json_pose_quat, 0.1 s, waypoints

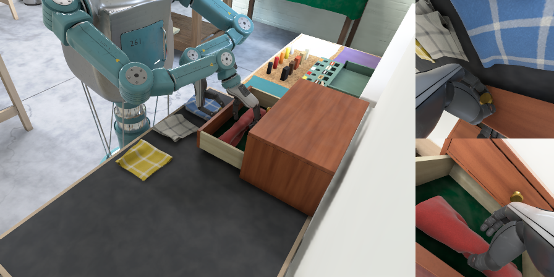R 563 60 67, 2 1 -100, 100 5 2, 51, tips 15 14 124, 21 80 126, 4 80 125. L 471 57 64, 93 26 -26, -5 78 62, 2, tips 16 -36 123, 20 -61 125, 5 -47 121. Base. Camera 926 -669 687, -43 61 -67, 78 62 6
{"right": {"position": [0.563, 0.060, 0.067], "rotation": [0.007, 0.690, 0.724, 0.010], "gripper": 0.051, "thumb": [0.015, 0.014, 0.124], "index": [0.021, 0.080, 0.126], "middle": [0.004, 0.080, 0.125]}, "left": {"position": [0.471, 0.057, 0.064], "rotation": [0.538, 0.167, 0.775, 0.286], "gripper": 0.002, "thumb": [0.016, -0.036, 0.123], "index": [0.020, -0.061, 0.125], "middle": [0.005, -0.047, 0.121]}, "base": [0.000, 0.000, 0.000]}

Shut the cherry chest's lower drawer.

{"right": {"position": [0.562, 0.054, 0.123], "rotation": [0.009, 0.690, 0.724, 0.008], "gripper": 0.052, "middle": [0.004, 0.079, 0.125]}, "left": {"rotation": [0.538, 0.166, 0.776, 0.283], "gripper": 0.000, "thumb": [0.020, -0.061, 0.111], "index": [0.020, -0.038, 0.116], "middle": [0.005, -0.045, 0.121]}}
